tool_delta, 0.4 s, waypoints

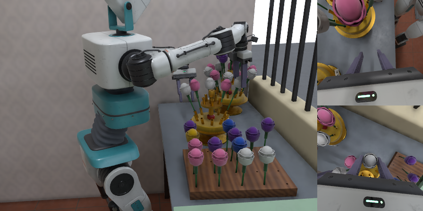R 377 426 1357, 9 99 8, 29 5 -96, 53. L 136 562 1517, 8 91 -41, -98 1 -19, 54. Base. Camera 704, -1 36 93, 100 3 0

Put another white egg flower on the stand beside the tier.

R487500523501499500496 B500500500
